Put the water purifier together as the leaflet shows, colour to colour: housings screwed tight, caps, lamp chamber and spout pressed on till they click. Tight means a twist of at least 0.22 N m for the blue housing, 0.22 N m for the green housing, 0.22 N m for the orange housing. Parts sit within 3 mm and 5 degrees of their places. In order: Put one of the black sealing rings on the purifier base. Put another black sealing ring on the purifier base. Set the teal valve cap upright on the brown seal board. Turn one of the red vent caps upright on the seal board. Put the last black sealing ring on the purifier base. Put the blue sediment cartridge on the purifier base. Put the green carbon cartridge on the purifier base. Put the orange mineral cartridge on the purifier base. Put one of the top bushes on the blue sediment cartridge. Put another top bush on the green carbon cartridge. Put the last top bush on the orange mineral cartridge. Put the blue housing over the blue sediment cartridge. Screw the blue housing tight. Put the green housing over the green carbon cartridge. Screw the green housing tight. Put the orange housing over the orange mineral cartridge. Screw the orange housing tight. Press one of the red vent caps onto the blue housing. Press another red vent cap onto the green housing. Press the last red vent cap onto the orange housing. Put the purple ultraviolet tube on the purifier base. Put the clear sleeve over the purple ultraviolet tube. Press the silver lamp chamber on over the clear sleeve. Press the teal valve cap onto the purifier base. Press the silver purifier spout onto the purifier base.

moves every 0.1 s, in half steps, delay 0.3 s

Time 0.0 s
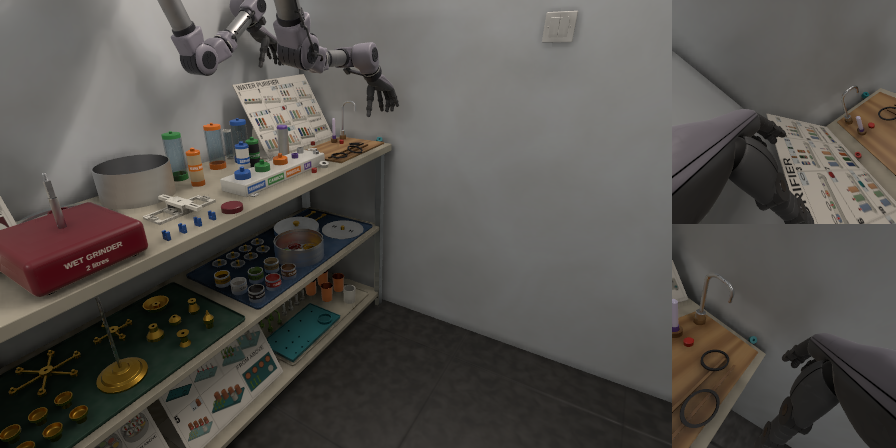C525 R535568635500600500557500582096t515488623i526605624m505606625r484606622l460602603e474511550 L434527681500600500443500418096t515512623i526395624m505394625r484394622l460398603e391517598

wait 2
Rr501490501l500498501
Rr504458494l505476507
Rr505437467l511447495
Rr504449447l512440467
Rr501477457l507461453
Rr500496479l502489466
Rr500499493l499501485
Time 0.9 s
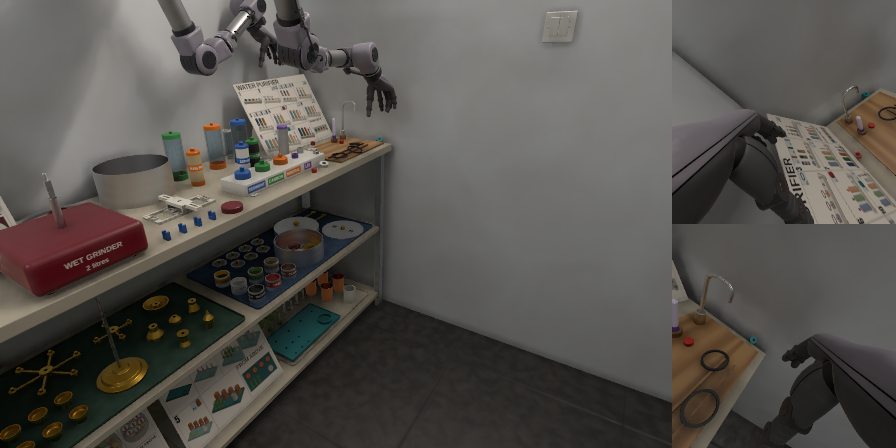C525 R535568635500600500557500582096t515488623i526605624m505606625r488563614l466575610e474511550 L434527681500600500443500418096t515512623i526395624m505394625r484394622l460398603e391517598

Rr500500495l500501494
R502500486500498500500r500501496
R507500464500496500500l500500498
R512500439500494500500
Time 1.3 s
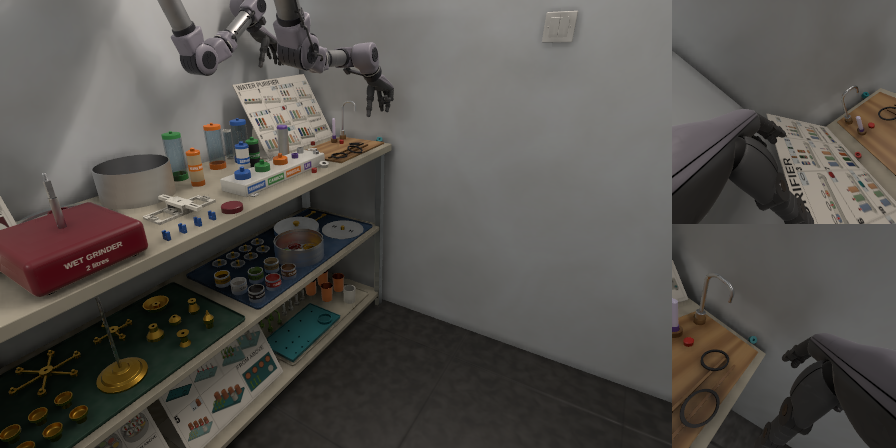C525 R535568635500600500557500582096t515488623i526605624m505606625r489539570l473537563e474511550 L434527681500600500443500418096t515512623i526395624m505394625r484394622l460398603e391517598

R515500419500490500500
R518500407500486500500
R518502401500484500500
R520502400499484502500
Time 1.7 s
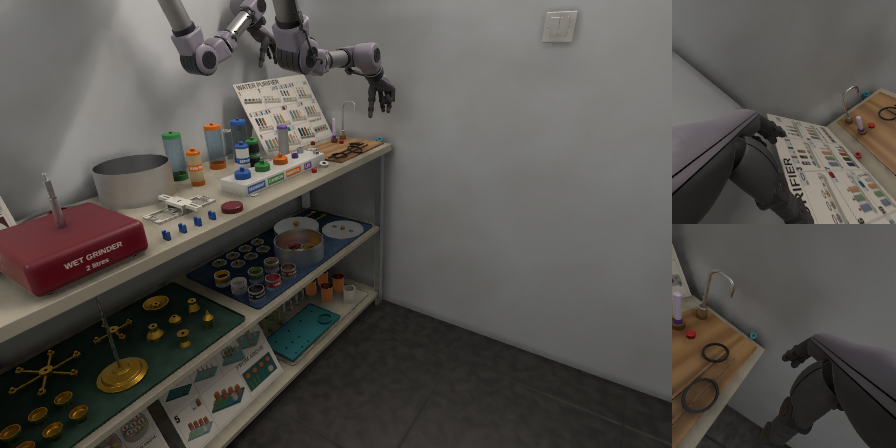C525 R536568628500600500555500584096t515488623i526605624m505606625r489540566l473538560e473514544 L434527681500600500443500418096t515512623i526395624m505394625r484394622l460398603e391517598

R519502397499484502500
R522500396499486502500
R519500397499486502500
R519500403500486500500
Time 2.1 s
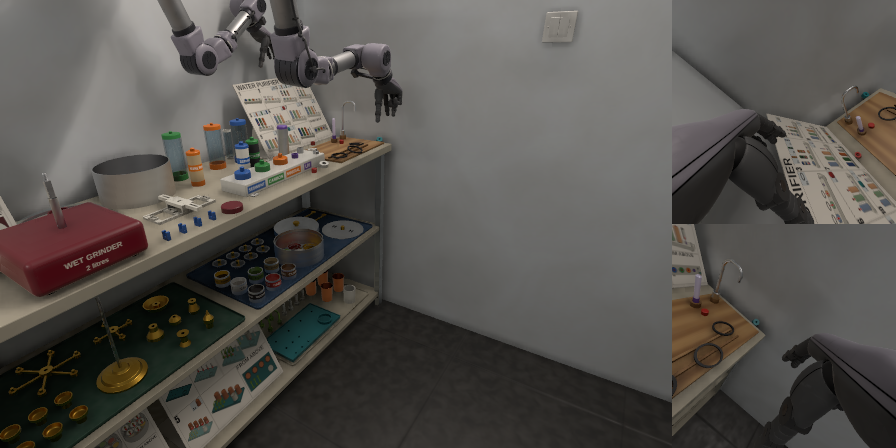C525 R540568608500600500545499589096t515488623i526605624m505606625r489540566l473538560e475521527 L434527681500600500443500418096t515512623i526395624m505394625r484394622l460398603e391517598

R517500409500486500500
R514500435499490502500
R507500471
hold
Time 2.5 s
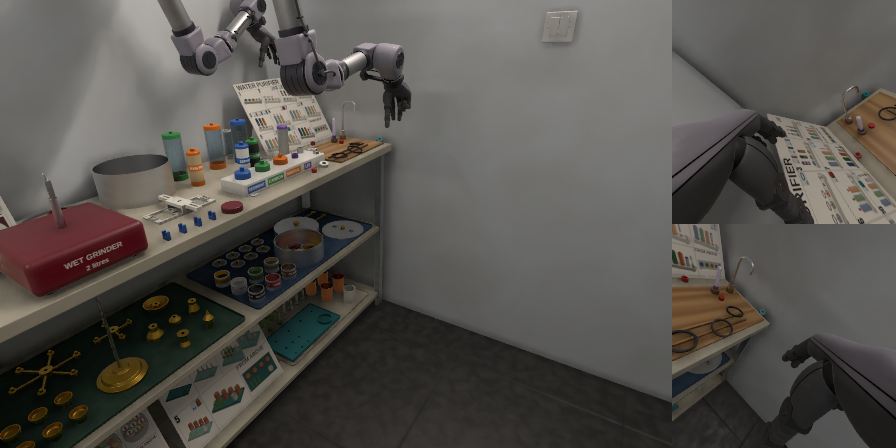C525 R544568587500600500536499593096t515488623i526605624m505606625r489540566l473538560e481523505 L434527681500600500443500418096t515512623i526395624m505394625r484394622l460398603e390517598

hold
hold
R500494500 L500494500
R499480502e499482502 L500480500e500482500
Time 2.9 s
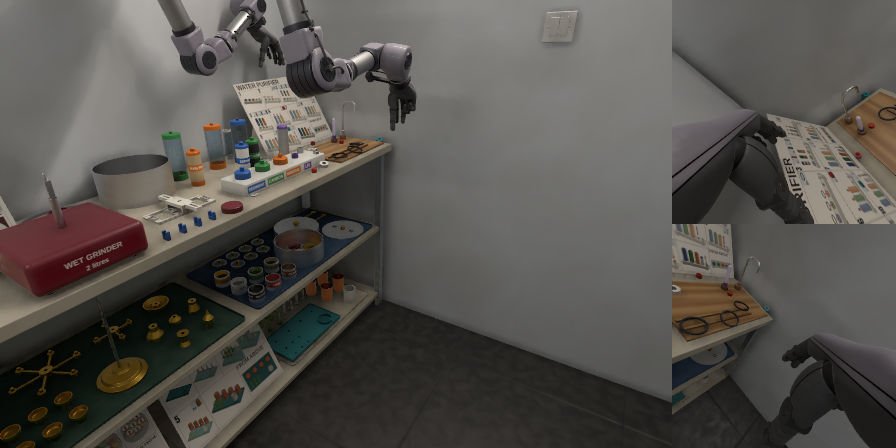C525 R545568578500600500531500595096t515488623i526605624m505606625r489540566l473538560e485522495 L434527681500600500443500418096t515512623i526395624m505394625r484394622l460398603e391517598

R500464500e499464502 L500464500e500464500
R502458501e499454502 L502458501e499454498
R500464500e499460502 L500464500e499460498
R500478500e499474502 L500478500e498474499
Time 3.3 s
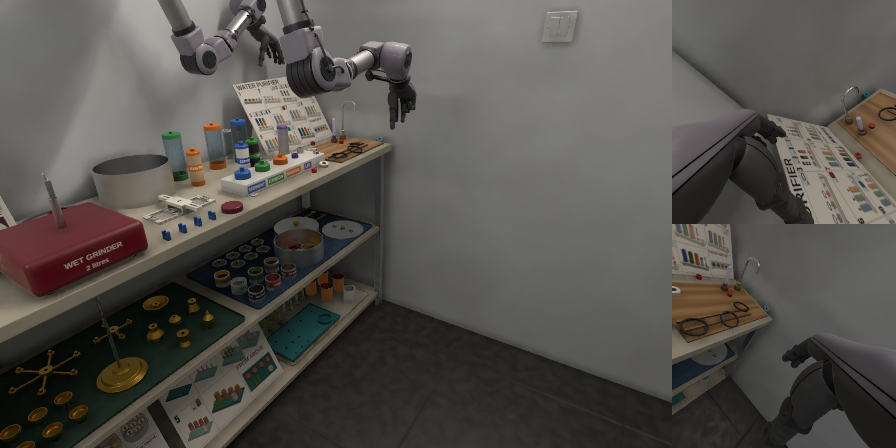C525 R545566578500600500532500595096t515488623i526605624m505606625r489540566l473538560e485521495 L434525681500600500443500418096t515512623i526395624m505394625r484394622l460398603e391516599

hold
hold
hold
hold
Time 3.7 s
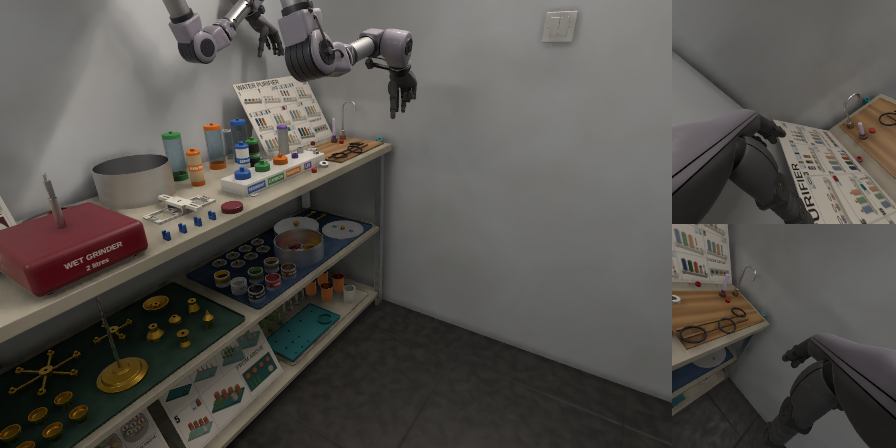C525 R545559578500600500532500595096t515488623i526605624m505606625r489540566l473538560e485513495 L435518681500600500443500418096t515512623i526395624m505394625r484394622l460398603e391508598

hold
B501499496
B502496489
B504493480
B505491471
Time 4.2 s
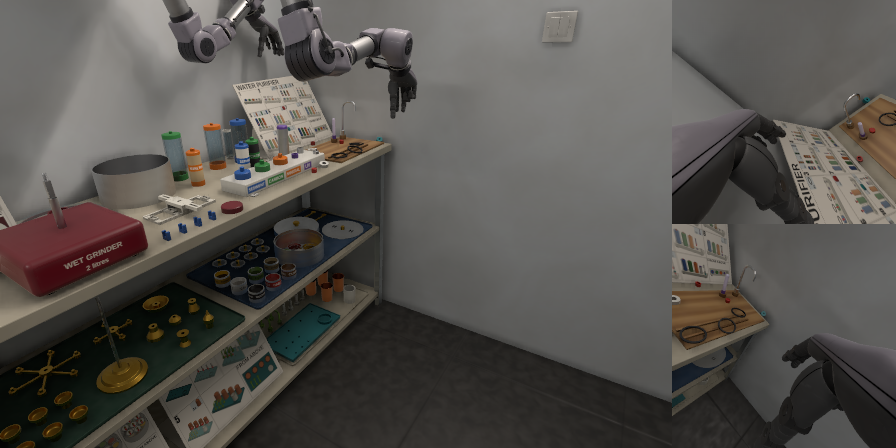C525 R545559578500600500532500595096t515488623i526605624m505606625r489540566l473538560e485513495 L435518681500600500443500418096t515512623i526395624m505394625r484394622l460398603e391508598

B507489463
B508486455
B509483448
B510481442
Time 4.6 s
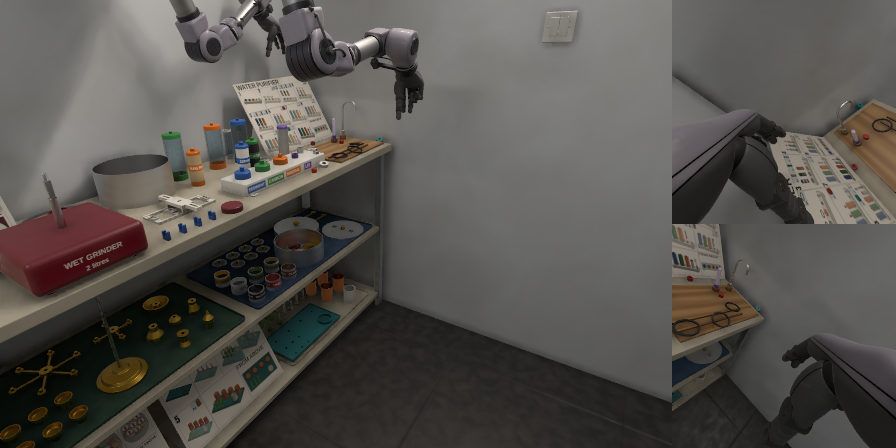C525 R550559571500600500536500593096t515488623i526605624m505606625r489540566l473538560e486513491 L445518680500600500439500421096t515512623i526395624m505394625r484394622l460398603e397508599

B511479436
B512477430
B513476426
B513475422
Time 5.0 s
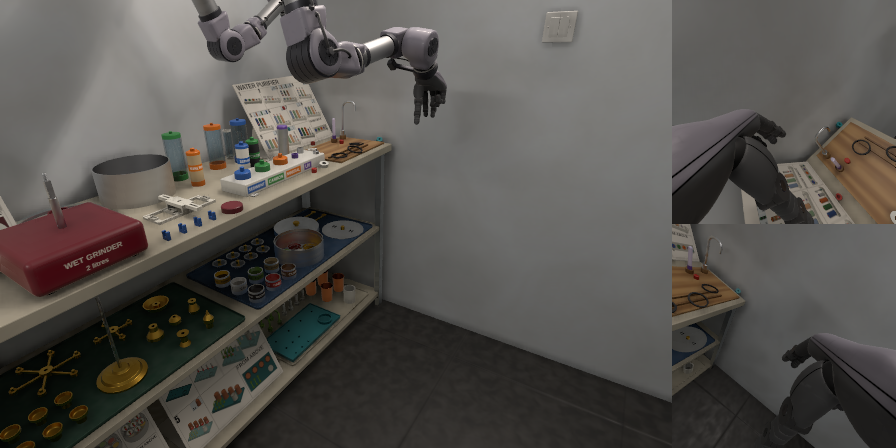C525 R563559550500600500550500587096t515488623i526605624m505606625r489540566l473538560e488513480 L475518673500600500428500431096t515512623i526395624m505394625r484394622l460398603e415508600

B513474419
B514473417
B514472415
B514472413
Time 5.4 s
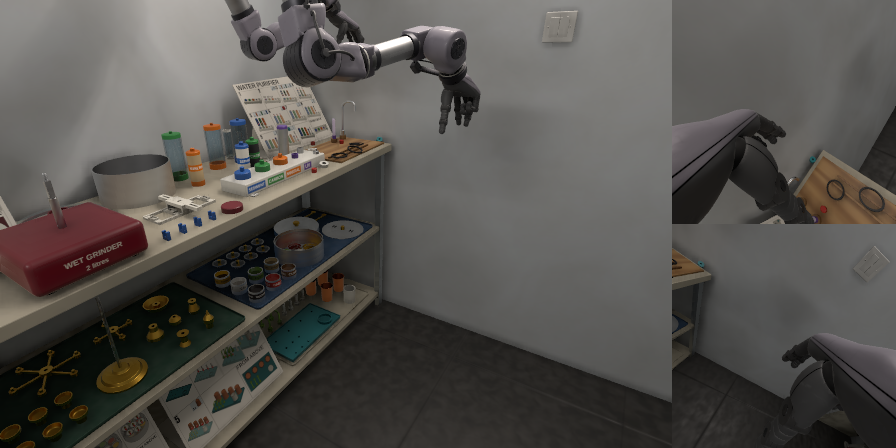C525 R576559516500600501567500574096t515488623i526605624m505606625r489540566l473538560e487513464 L516518655500600500415500448096t515512623i526395624m505394625r484394622l460398603e442508596

B514472413
B514473416
B514473417
B514474420
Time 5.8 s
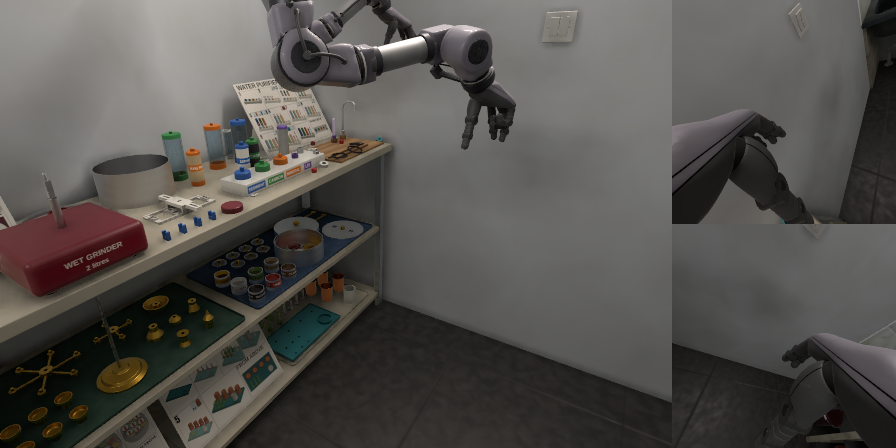C525 R581558474500600501583500555096t515488623i526605624m505606625r489540566l473538560e482513445 L557518624500600500404500470096t515512623i526395624m505394625r484394622l460398603e471508585

B513474422
B512477429
B512478432
B511481439
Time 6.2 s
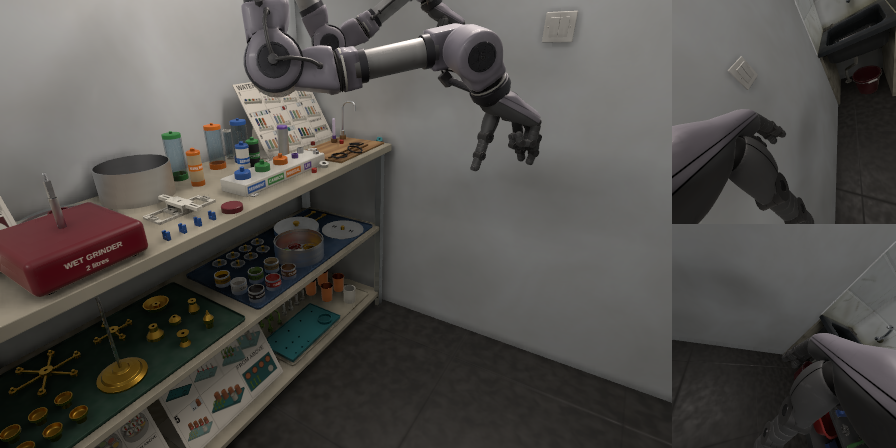C525 R575559434500600501594500533096t515488623i526605624m505606625r489540566l473538560e473513429 L589518584500600500400500494096t515512623i526395624m505394625r484394622l460398603e496508567

B510482444
B508484452
L499500501 B507487460
B506490468
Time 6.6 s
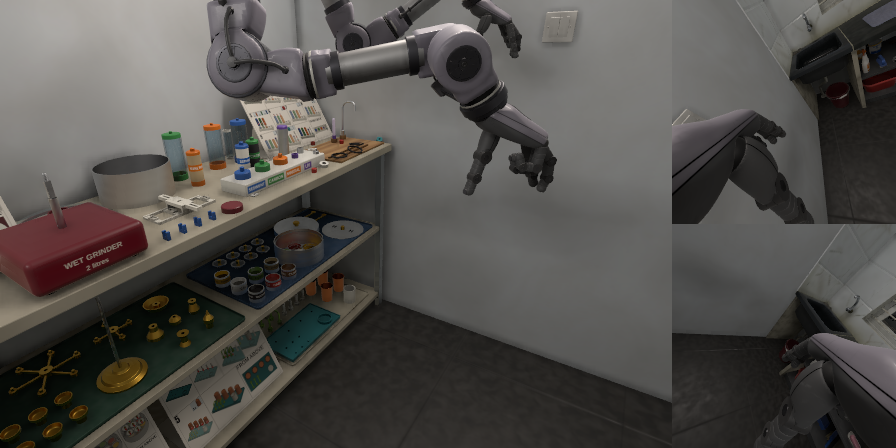C525 R564559402500600501599500514096t515488623i526605624m505606625r489540566l473538560e463513418 L607518547500600500401500514096t515512623i526395624m505394625r484394622l460398603e513508549

B505493476
B503495484
hold
B500500496
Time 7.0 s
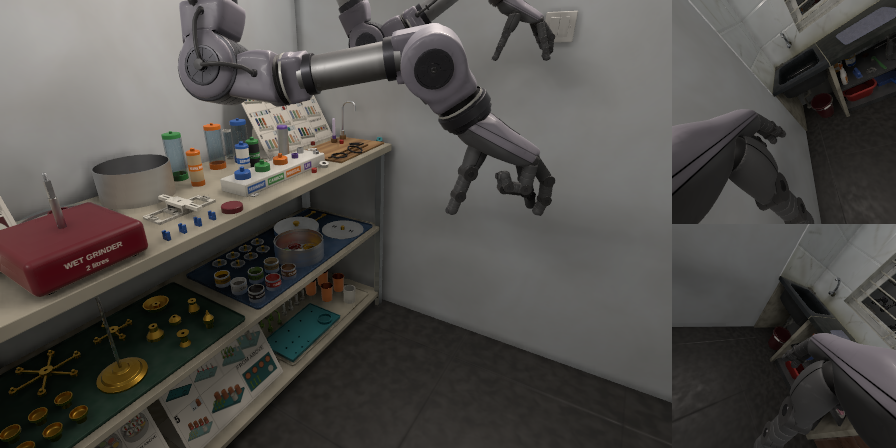C525 R554559384500600501600500502096t515488623i526605624m505606625r489540566l473538560e455513412 L614518523500600500403500526096t515512623i526395624m505394625r484394622l460398603e521508536

B499502496
B499503491
B499503487
B499504482
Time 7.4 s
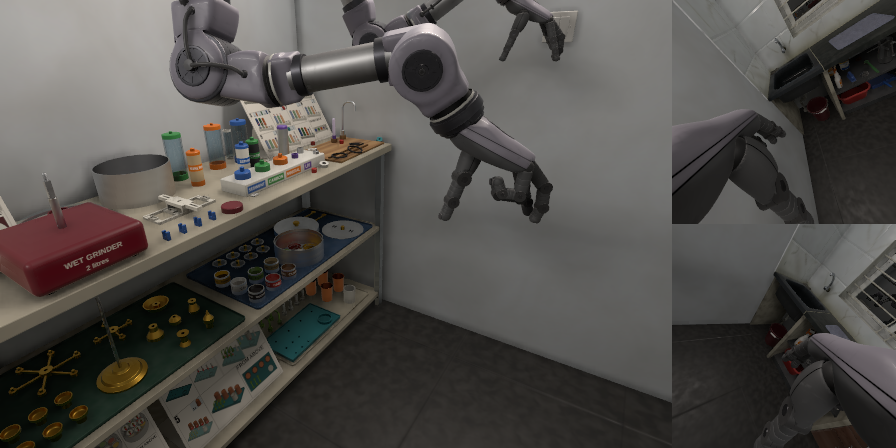C525 R551559380500600500600500499096t515488623i526605624m505606625r489540566l473538560e453513411 L615518517500600500404500529096t515512623i526395624m505394625r484394622l460398603e523508533

B499506478
B499508474
B498509470
B498510466
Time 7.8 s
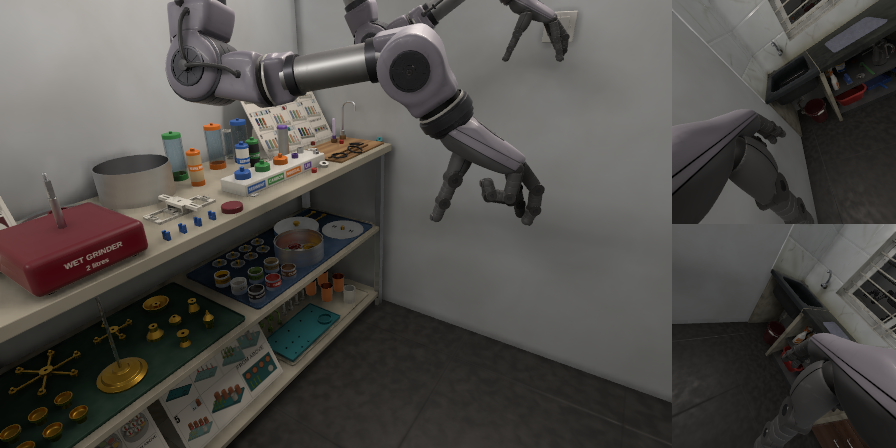C525 R547559378500600500600500495096t515488623i526605624m505606625r489540566l473538560e451513413 L616518513500600500405500532096t515512623i526395624m505394625r484394622l460398603e524508532

B497510462
B497511459
B497513454
B497514451
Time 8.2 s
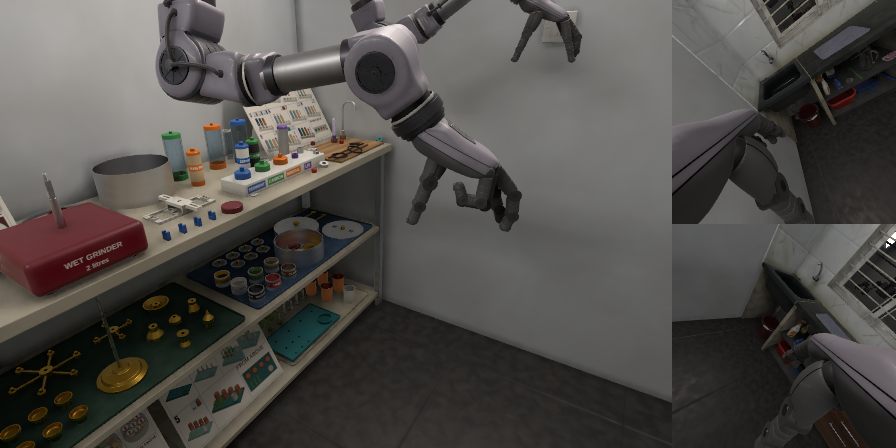C525 R538559375500600500599500487096t515488623i526605624m505606625r489540566l473538560e445513418 L618518503500600500409500540096t515512623i526395624m505394625r484394622l460398603e529508530

B497515448
B497516443
B497517441
B497518439
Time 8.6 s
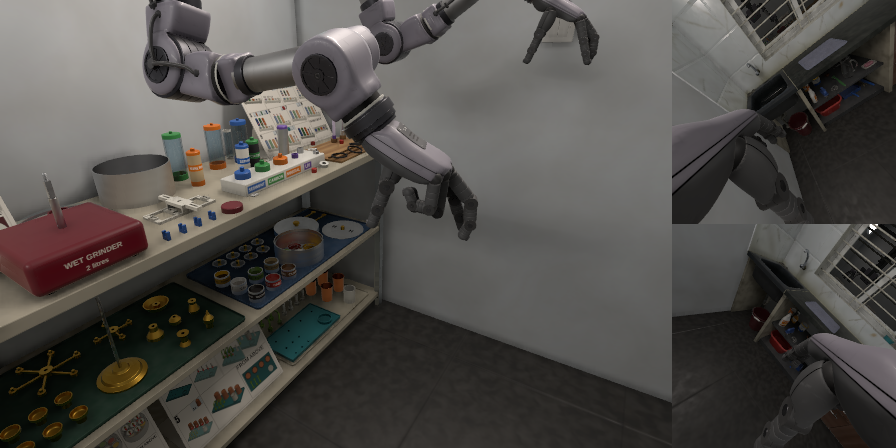C525 R523559371500600501597500474096t515488623i526605624m505606625r489540566l473538560e436513426 L619518488500600500414500552096t515512623i526395624m505394625r484394622l460398603e534508527

B496518436
B496519431
B496520429
B496522425
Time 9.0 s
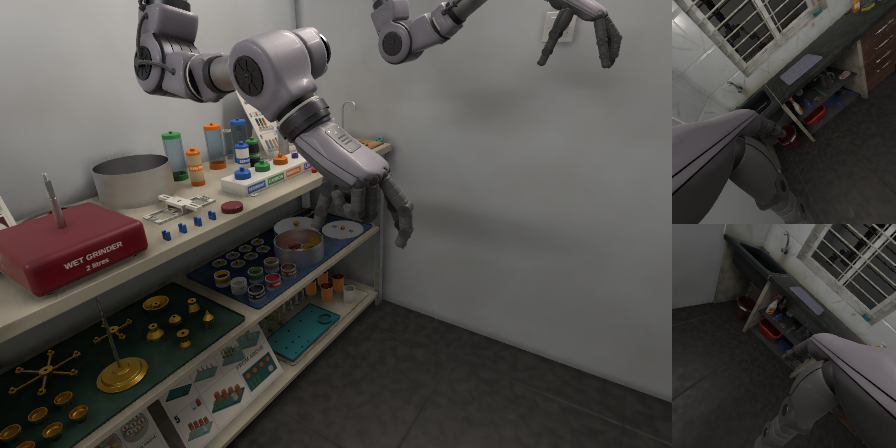C525 R503559370500600500591500458096t515488623i526605624m505606625r489540566l473538560e427513439 L618518468500600500425500566096t515512623i526395624m505394625r484394622l460398603e540508521

B496522424
B496523420
B496523420
B496523418
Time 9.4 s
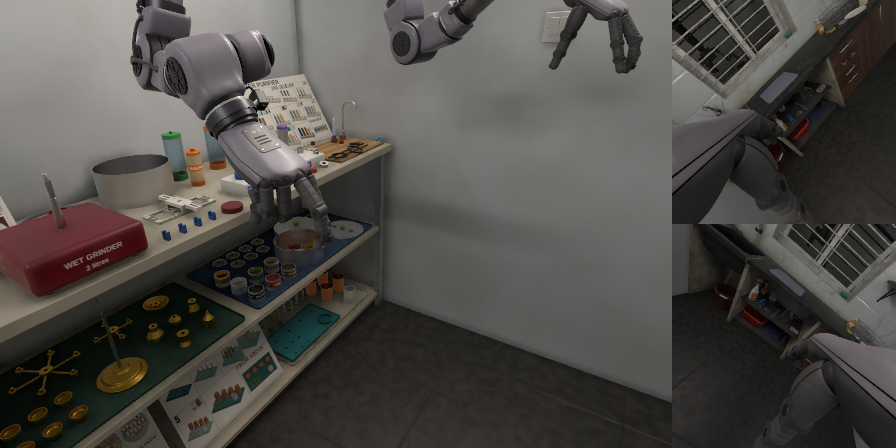C525 R479559372501600500580500441096t515488623i526605624m505606625r489540566l473538560e419513455 L612518446500600500440500580096t515512623i526395624m505394625r484394622l460398603e547508513

B496523417
B496524414
B495526412
B495525413
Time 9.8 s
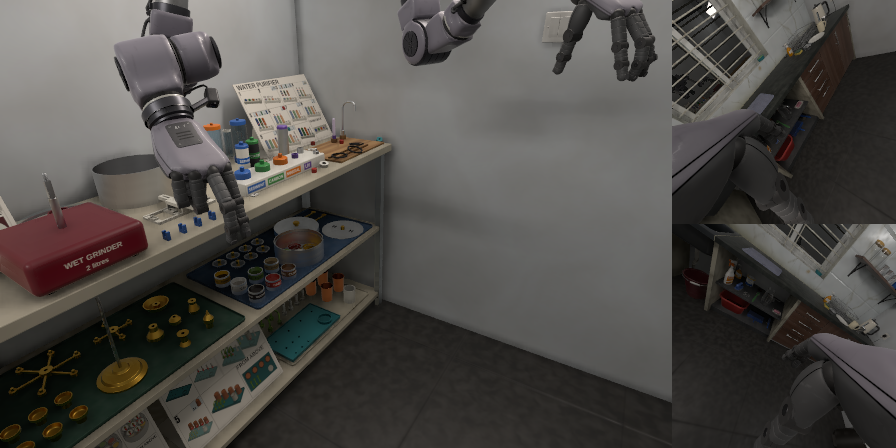C525 R454559381501600500564500423096t515488623i526605624m505606625r489540566l473538560e414513476 L599518422500600500460500592096t515512623i526395624m505394625r484394622l460398603e552508502

B495526410
B496526409
B496526408
B496526407
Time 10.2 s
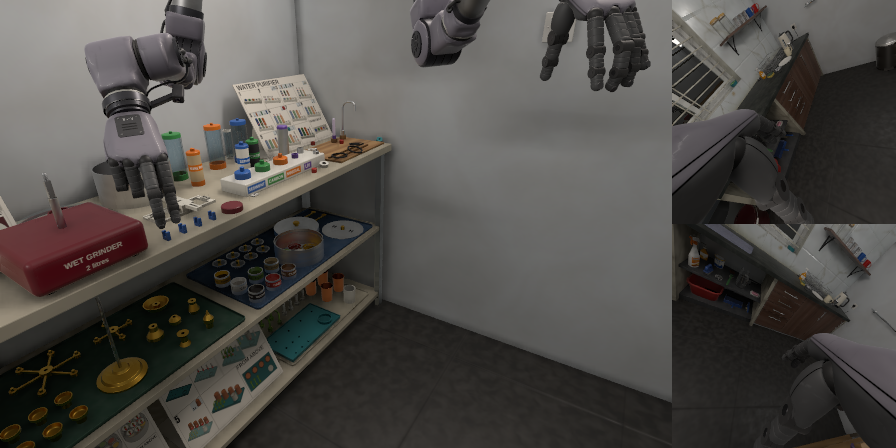C525 R429559398501600500543500410096t515488623i526605624m505606625r489540566l473538560e414513499 L580518400500600500484500599096t515512623i526395624m505394625r484394622l460398603e554508490

B496526410
B495527409
B495526410
B495526409
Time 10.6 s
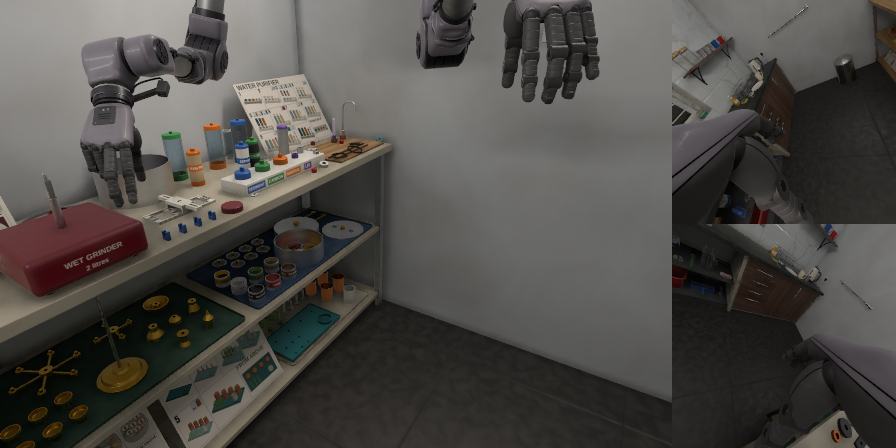C525 R408559420501600500518500402096t515488623i526605624m505606625r489540566l473538560e420513522 L554518383500600500511500599096t515512623i526395624m505394625r484394622l460398603e553508477

B496525410
B496526410
B496525412
B496525414
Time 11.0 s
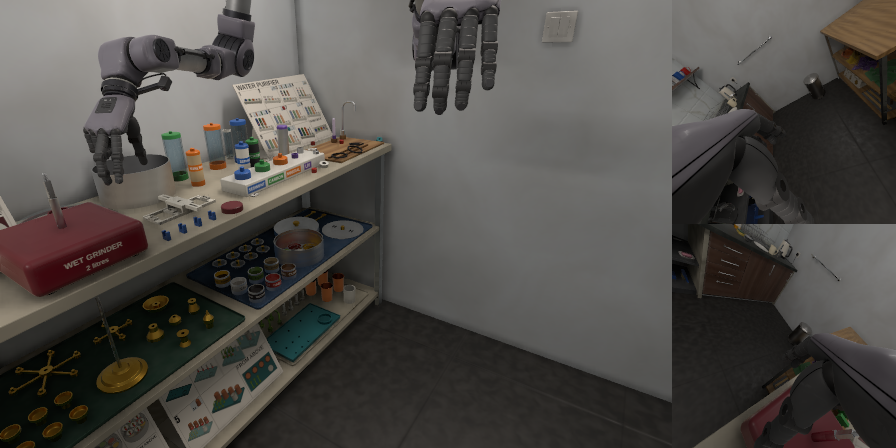C525 R394559448501600500491500400096t515488623i526605624m505606625r489540566l473538560e433513543 L525518373500600500536500593096t515512623i526395624m505394625r484394622l460398603e549508464

B496524415
B495524416
B495524416
B496523418
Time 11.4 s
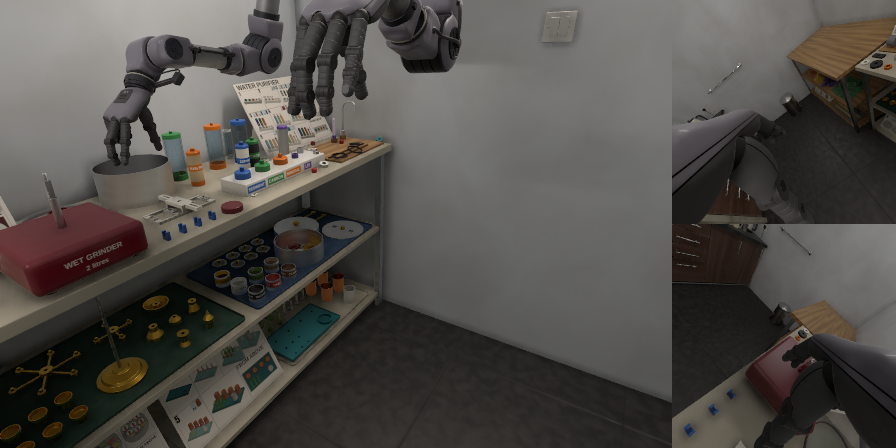C525 R388559478501600499466500406096t515488623i526605624m505606625r489540566l473538560e450513560 L495518372500600500559500581096t515512623i526395624m505394625r484394622l460398603e541508453

B496523420
B496522422
B496521426
B496520429
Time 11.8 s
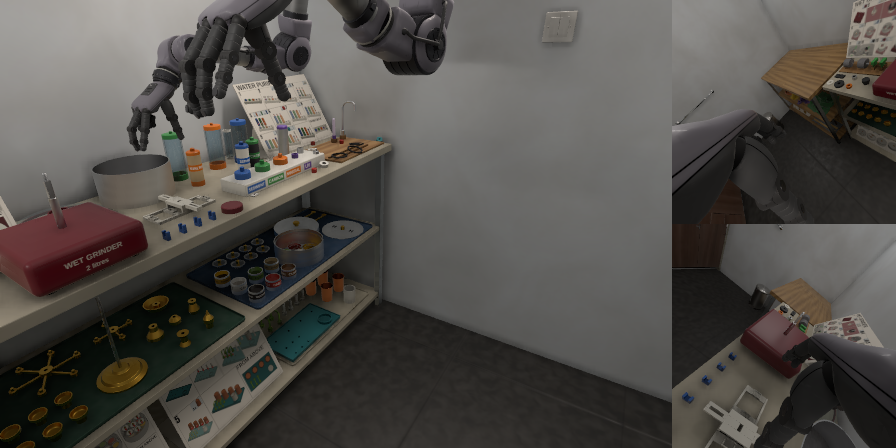C525 R389559506501600499444500417096t515488623i526605624m505606625r489540566l473538560e469513571 L468518377500600500577500564096t515512623i526395624m505394625r484394622l460398603e532508446

B496520432
B496519435
B497518436
B497516441
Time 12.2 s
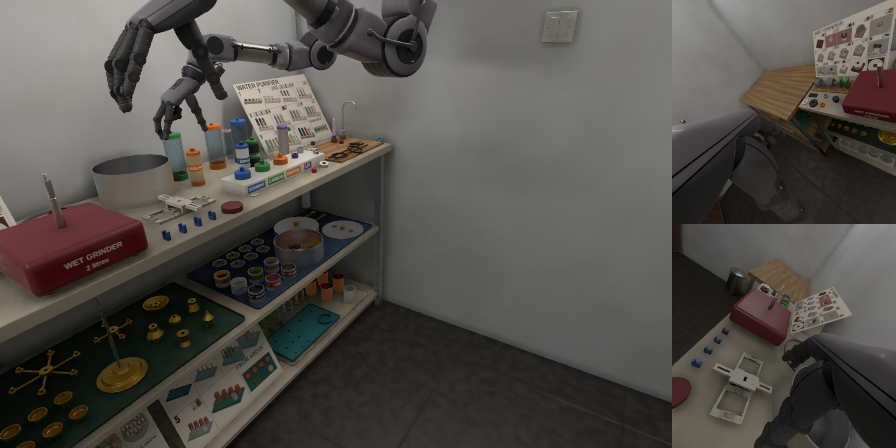C525 R396558531500600499427500431096t515488623i526605624m505606625r489540566l473538560e488513576 L445518388500600500589500546096t515512623i526395624m505394625r484394622l460398603e523508440

B497516444
B497515446
B497514450
B497513455
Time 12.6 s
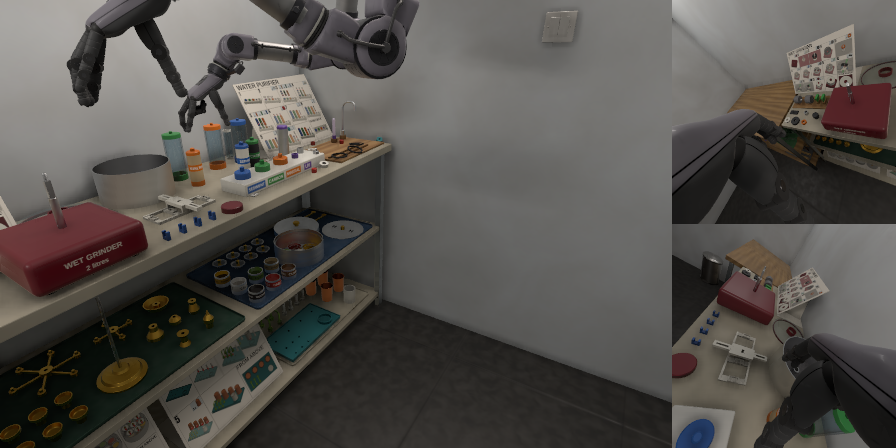C525 R406559550500600499416500446096t515488623i526605624m505606625r489540566l473538560e505513578 L428518400500600500596500529096t515512623i526395624m505394625r484394622l460398603e514508438

B497512458
B497511461
B498510466
B498509470
